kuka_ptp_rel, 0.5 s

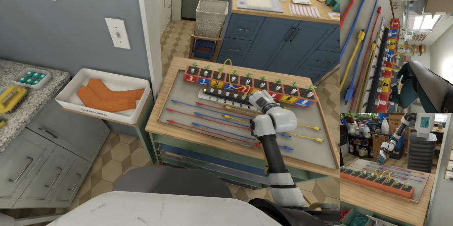R joints -2 29 104 14 -36 -44, 523 -414 122, 57 -55 -61, 75 65 12, 11, tips 17 29 106, 17 66 108, 6 44 74, -10 40 66, -21 39 60. Torso joints 437. Base. Head 3 57. Camera 61 -1 687, 54 3 -84, 6 -100 0

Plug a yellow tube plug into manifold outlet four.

PTP_REL {A1 -4.34, A2 10.99, A3 -5.39, A4 -9.65, A5 -3.67, A6 31.52}
GRIP(11.0)
